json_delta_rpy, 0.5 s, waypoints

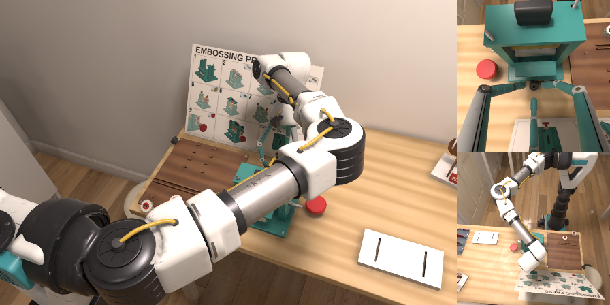R 554 -277 60, -39 1 -92, 53 82 -21, 38, tips 0 -26 199, 22 13 200, -22 13 200. Base. Camera -126 -468 936, 59 30 -75, 35 -93 -9

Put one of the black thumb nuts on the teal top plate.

{"arm": {"position": {"x": -13.1, "y": 0.3, "z": -50.4}, "rotation": {"roll": 0.9, "pitch": 0.2, "yaw": 0.4}, "index": {"index_x": 0.1, "index_y": 0.0, "index_z": -0.1}, "middle": {"middle_x": 0.0, "middle_y": 0.1, "middle_z": -0.1}}, "base": {"forward": 0.1, "left": 0.2, "turn_left": 0.0}}
